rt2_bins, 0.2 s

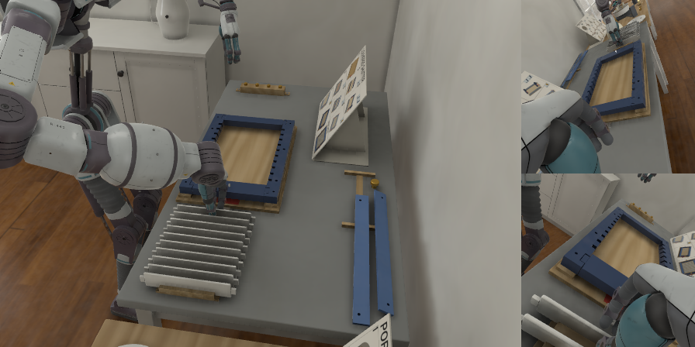R 459 -325 854, 0 -6 -100, 1 100 -6, 12, tips 21 42 153, 30 74 154, 6 74 154. L 343 432 993, 1 0 -100, -46 89 0, 50, tips 22 -23 153, 29 -93 155, 6 -93 154. Base. Camera 757 -1329 1736, -13 80 -59, 99 16 0

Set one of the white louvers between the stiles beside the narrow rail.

0 128 128 127 128 128 128 230 128 128 128 128 128 128 128 128 128 128 128 128 128 128 128 148 128 128 128 128 128 128 128 128 128 128 128 128
